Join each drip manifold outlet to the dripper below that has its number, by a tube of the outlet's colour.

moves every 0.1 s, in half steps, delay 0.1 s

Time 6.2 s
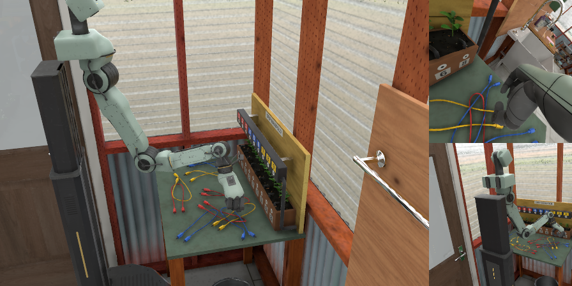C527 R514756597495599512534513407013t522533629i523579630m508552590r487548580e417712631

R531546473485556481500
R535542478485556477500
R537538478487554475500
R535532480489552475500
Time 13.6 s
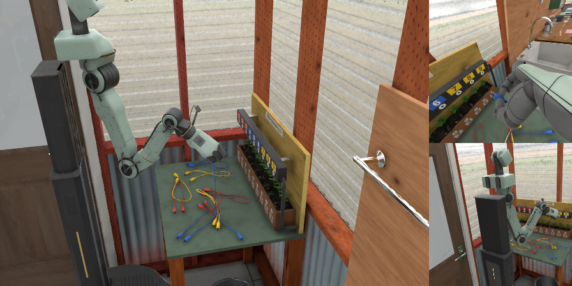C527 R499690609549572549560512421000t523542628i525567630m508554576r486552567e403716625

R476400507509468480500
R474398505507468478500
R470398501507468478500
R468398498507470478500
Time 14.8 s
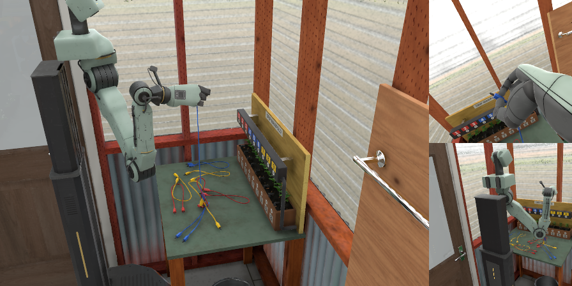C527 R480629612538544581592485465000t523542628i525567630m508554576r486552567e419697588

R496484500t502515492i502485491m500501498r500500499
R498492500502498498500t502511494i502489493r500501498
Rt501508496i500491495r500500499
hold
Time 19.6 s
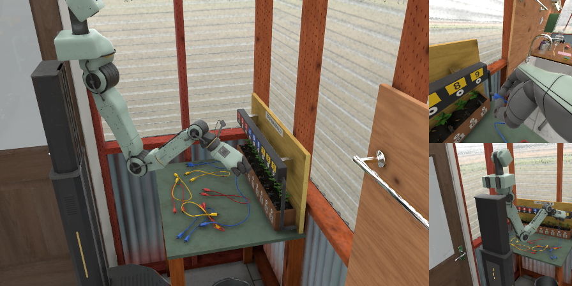C527 R525715599548585521550494413000t523541628i525567631m508555575r486552567e408715630

R507608528487520513500
R507608528487520511500
R507608528487520511500
R507608528487520511500
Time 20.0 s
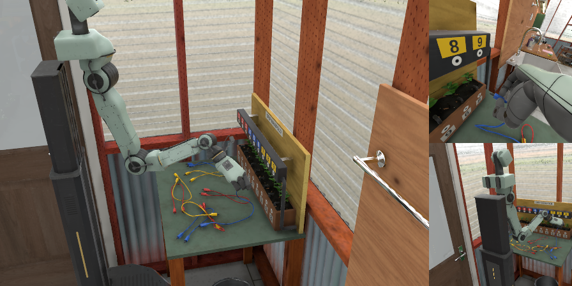C527 R526740604541591506537490407000t523541628i525567631m508555575r486552567e406716635

R509606530488518509500
R517600531488514505500
R533576528488512501500
R549546522490510500500
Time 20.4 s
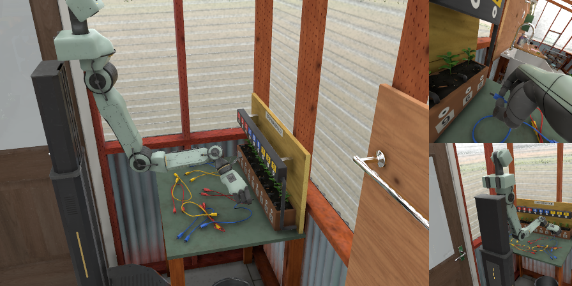C527 R529760609537593494527483405000t523541628i525567631m508555575r486552567e409715638

R549520516494506500500
R542506510496504500500
R526500503
R512498503498500500500t502518490i504484488
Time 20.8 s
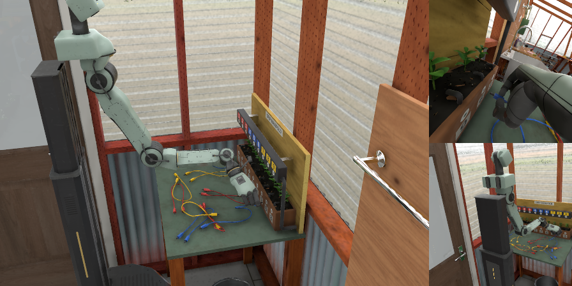C527 R540764612537592487522478405000t523541628i525567631m508555575r486552567e423709641

Rt502514492i503487491
Rt501510495i502490494m500500499r500501499
Rt501508496i502491495
Rm500499500r501500500
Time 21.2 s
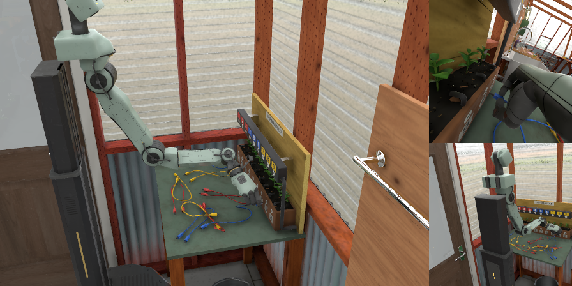C527 R540764612537592487523477405000t523541628i525567630m508555574r486552566e423709641

Rm500500501
hold
hold
hold
R506498500500500502500
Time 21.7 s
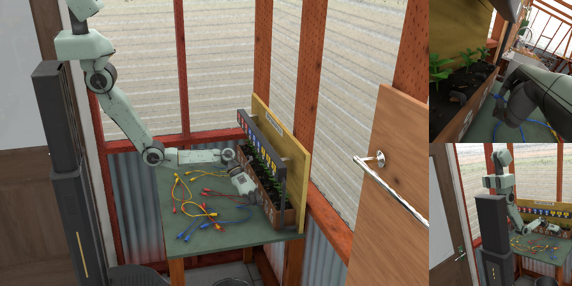C527 R540764612537592487523477405000t523541628i525567631m508554575r487552567e423709641

R510496500
R512496503500500502500
R510500502
R512500503
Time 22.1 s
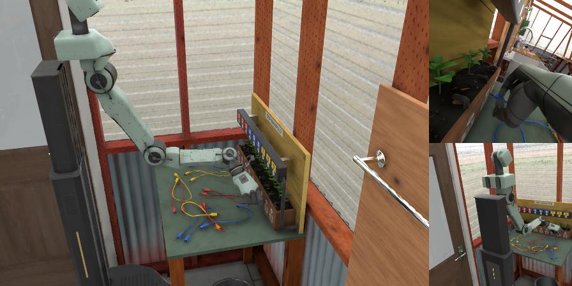C527 R542763613535593487523478405000t523541628i525567631m508554575r487552567e426708641

R510498502
R508498502
R508498502
Rt501511495i502489493r499500501
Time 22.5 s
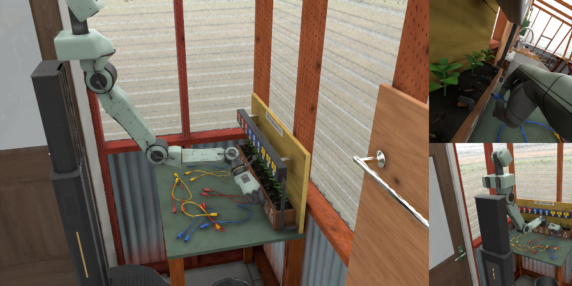C527 R544763613535593487523478405000t523541628i525567631m508554575r487552567e428707642

Rt502513493i503487491
Rt502516492i503485490
R504498500t503518490i504483488
Rt503520489i504481486
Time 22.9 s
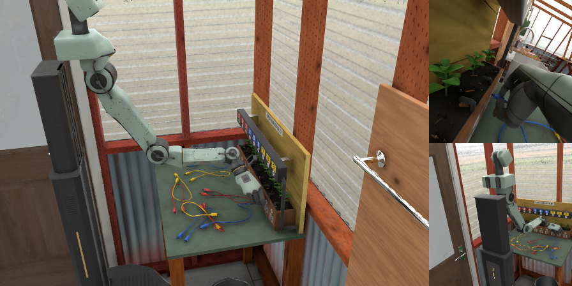C527 R544763613535593487523478405000t522541628i525567631m508554575r486552567e428706642

Rt503521488i505480485
hold
R506496502
R508496502
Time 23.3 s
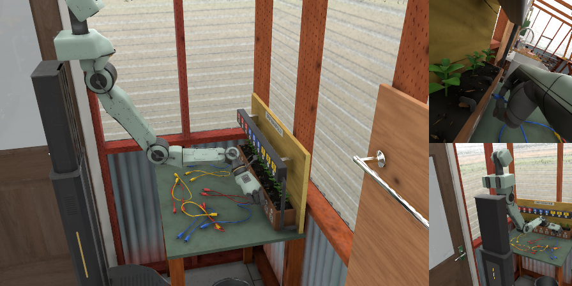C527 R544763613535593487523478405000t522541628i525567631m508554575r486552567e428706642

R510496502
R512496503
R518494505
R522494507
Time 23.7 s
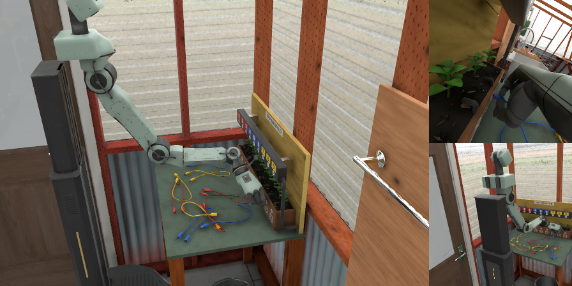C527 R545763613535593486523478405000t522541628i525567631m508554575r486552567e430705642

R524496507
R522496507
R522494507
hold
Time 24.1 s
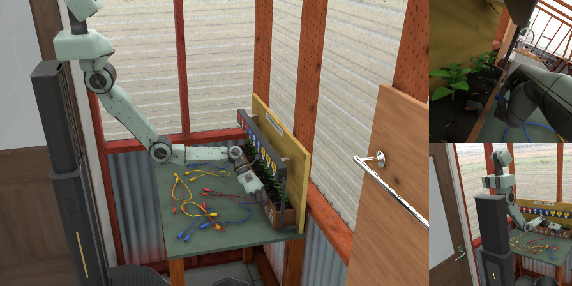C527 R547763614535593486522478405000t520542628i525567631m508554575r486552567e432704642

hold
hold
R510498502
R504500500
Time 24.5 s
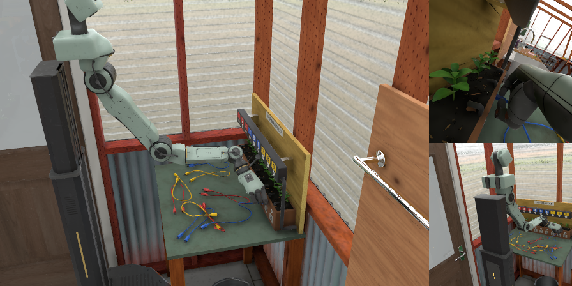C527 R547763614535593486522478405000t519542628i525567631m508554575r486552567e432704642

R498500498
R496500498
R496500498
R496500498t505517491i504483489r500500499
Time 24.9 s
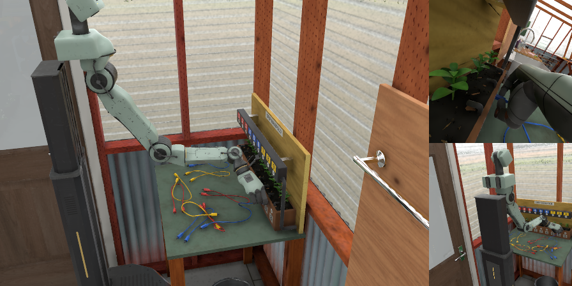C527 R547763614535593487523478405000t520542628i525567631m508554575r486552567e431705642

Rt504513493i503487491m500500499
Rt503511494i502488492
Rt503512494
Rt503514493i503486491m500500501
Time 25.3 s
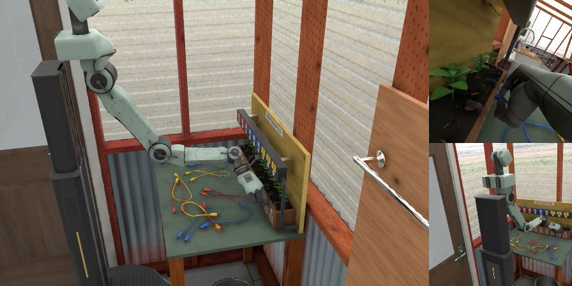C527 R547763614535593487523478405000t520541628i525567631m508554575r486552567e431705642

Rt503512494i503488493
R498500500t501504498i501496498m500499500
R502498500t499500500i499500500m500500499
Rt498499500i498501500
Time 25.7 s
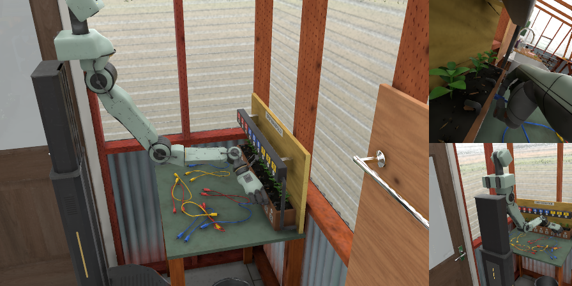C527 R547763614535593487523478405000t521541628i526567631m508554575r486552567e431705642

Ri499501500
Rt500499500i499502500
Rt500496500i499503499
R496498500t501492500i499508499m500499504r500498504
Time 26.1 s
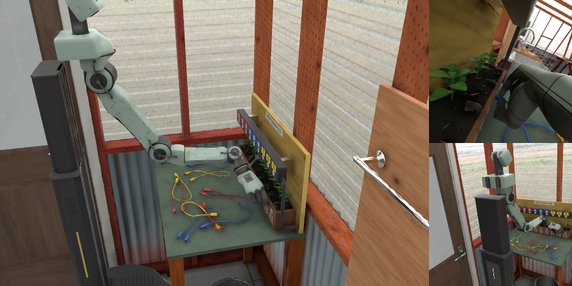C527 R547763614535593487523478405003t520540628i524569631m508554574r486552567e431705642

R490494500t502492501i499508500m500499507r500498506
R482490499494496502500t501497501m500501508r501499506
R474486501486492501500t501501501m500500507r501499507
R458482506476486503500t501503500m500500506r500499506
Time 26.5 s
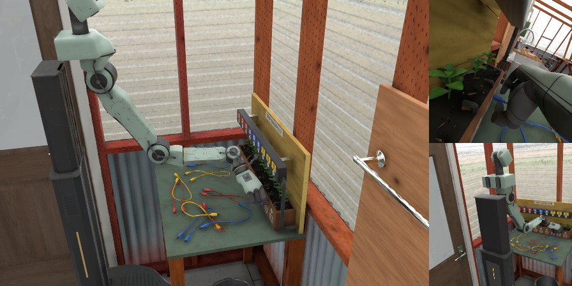C527 R544761613535592484525475407014t521533629i523577631m508554582r486550573e426708642

R440484509470482505500m500499505r500499505
R414492508480488501500t500501500m500500502
R392500505498500498500m500500502
R384512503522508497500m500499502r500500501
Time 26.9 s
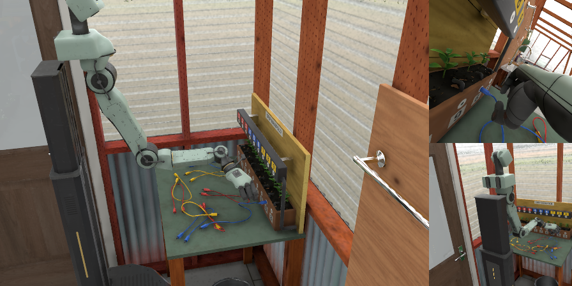C527 R528758614536590474534461414012t522535629i523578631m508553588r487549579e405716642

R384526503538512496500
R386536503536504500500
R392540503528496503500
R402534501522496505500
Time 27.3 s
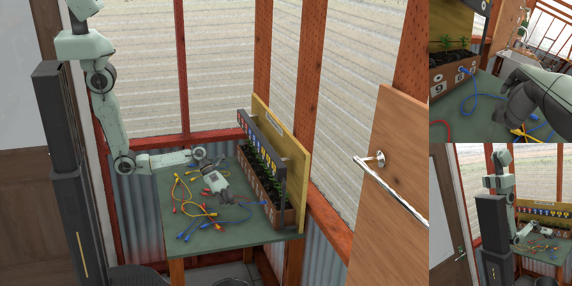C527 R503764616536593494530482406011t522535629i523578631m508552590r487549580e381720638

R416528502520500505500
R440524503518504505500
R460520504516506505500
R480514503
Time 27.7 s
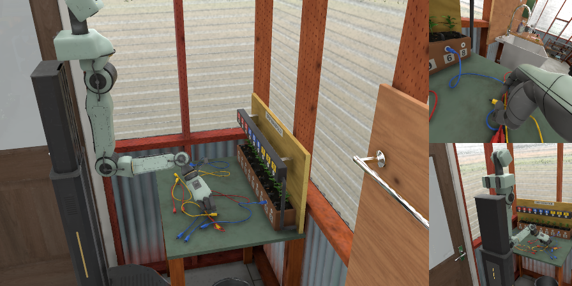C527 R486770617534594507530497405011t522535629i523578631m508552590r487549580e368719637

R492512502504502502500
hold
hold
hold
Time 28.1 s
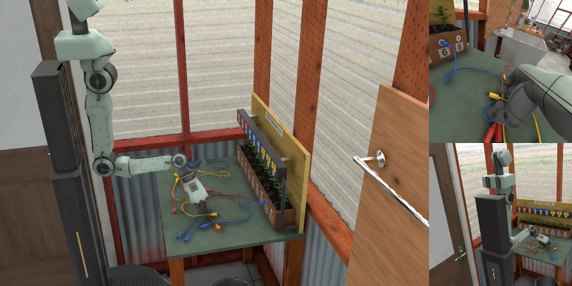C527 R485772618533594510528500404011t522535629i523578631m508552590r487549580e367719637

R518508497
R534516494
R536522492500498500500
R532524492
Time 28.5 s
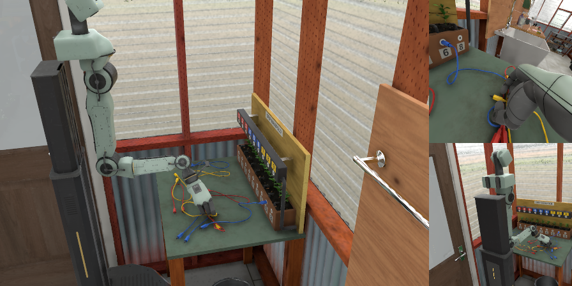C527 R489774617533594510528500404011t522535629i523578631m508552590r487549580e371719637

R520526495
R508524498
R502518500
R500510500
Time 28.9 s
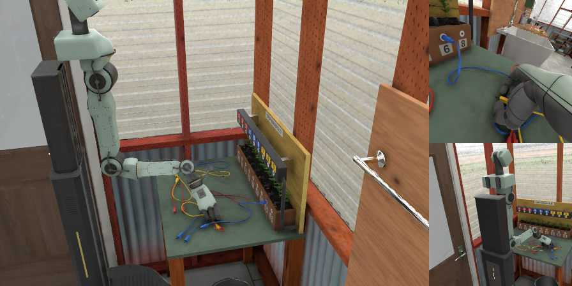C527 R493780616532594510529500404011t522535629i523578631m508552589r487549580e376720638

R490506496
R478504493
R480504495
R490506498
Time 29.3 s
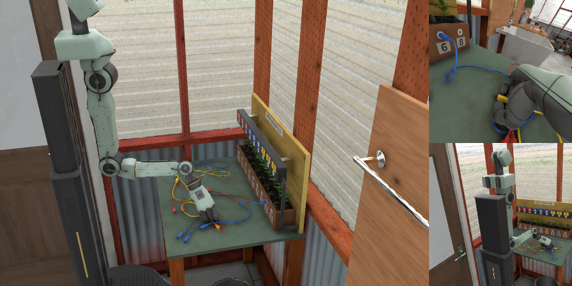C527 R491781615533594510529500404011t523535629i523577631m508552589r487549580e373720638

hold
hold
R496504498
R492500496t499503500i500496500
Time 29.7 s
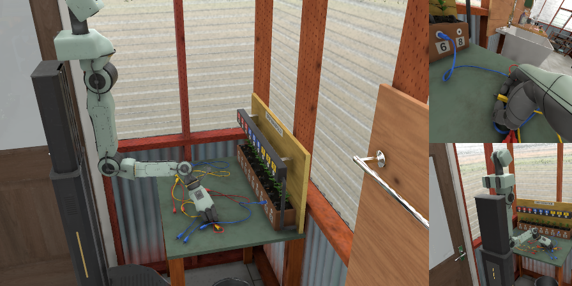C527 R490781615533594510529500404011t523535629i523577631m508552589r487549580e373720638

R488496495t499505500i500495500
R490494496i501495500
R494494498i501495500
Ri501495500
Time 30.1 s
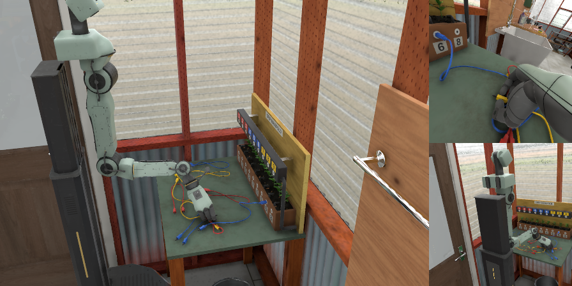C527 R489780614533594510529500404004t522539629i524572631m508552589r487549580e372720638

R498498500t500501500i500495500
Rt500503500i500495500
Rt500504500i500499500
R500498500t501508496i502492495m500500498r500500498
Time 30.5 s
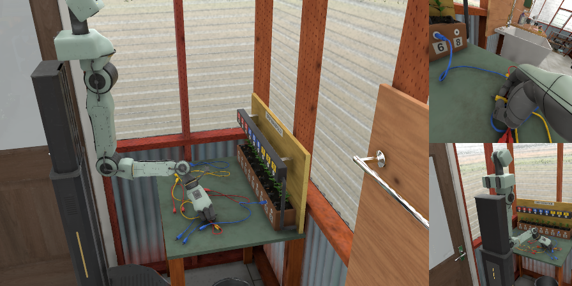C527 R488779614533594510529500404000t522540629i524567632m508552589r487549580e371719638

R500496500t503518490i504483489m500500496r500500496
R500490500t504524485i505476484
R500484500t503522487i505478486m500500496r500500496
R500480500t502520489i504480487m500500496r500500497
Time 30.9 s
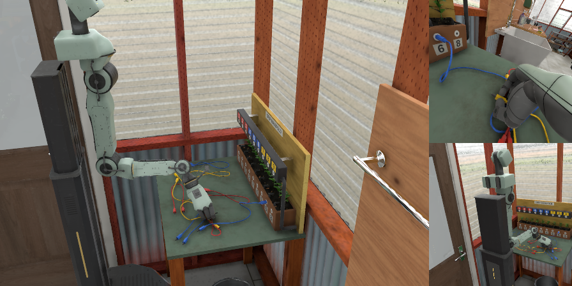C527 R488777614533594510529500404000t523542629i525567631m508552585r487549575e371719638

R500480500m500500496r500500497
R500486500m500500496r500501497
R500492500
Rm500500496r500501497
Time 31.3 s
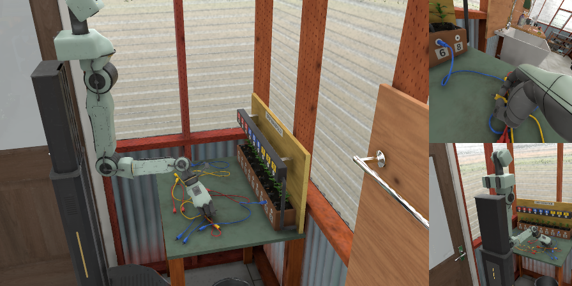C527 R488774614533594510529500404000t523542629i525567632m508552580r487550571e371719638

hold
Rm500501497r500501497
hold
R502498500
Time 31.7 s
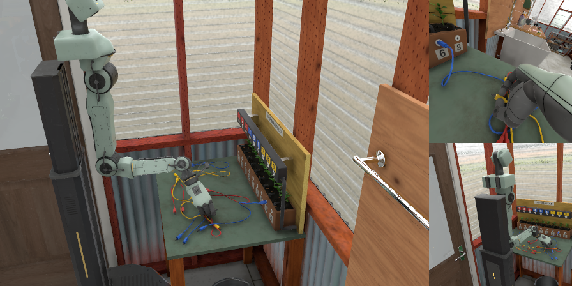C527 R488774614533594510529500404000t523542629i525567632m508553576r487551568e371719638

R502484500502494498500
R500466500506490498500
R494448500512486497500
R488434501516480497500
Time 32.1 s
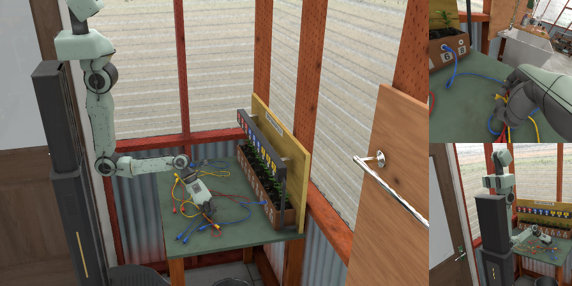C527 R488769614533593515534503406000t523542629i525567632m508553576r487551568e370719638

R476420505518476497500
R468410508520474495500t502521488i504479485m500501500r500501500
R464408508522474493500t502522487i504478484
R462408506520474493500t503523486i505477483
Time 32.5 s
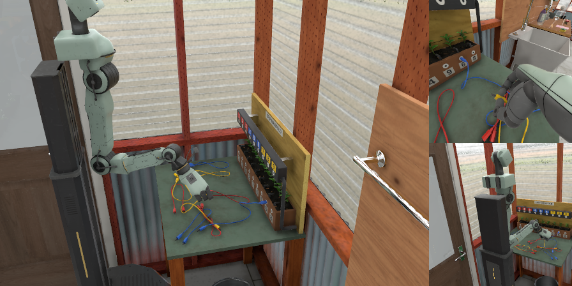C527 R481748617532587537553516417000t523542629i525567632m508554576r487552568e364719642

R466406504519474489500
R472404501519476487500
R476404497519476485500
R478404495517478483500
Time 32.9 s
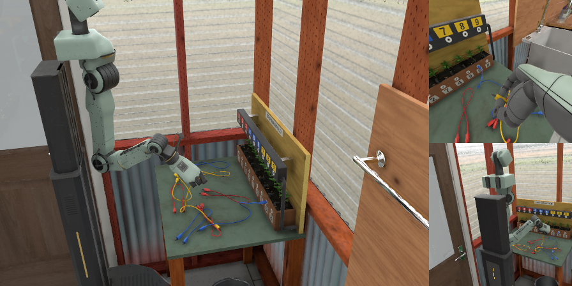C527 R475726618532578554569520431000t523542629i524567632m508554576r487552568e367719644

R480402493517480483500
R480400493519478485500
R482402493519478485500
R484404491519478485500
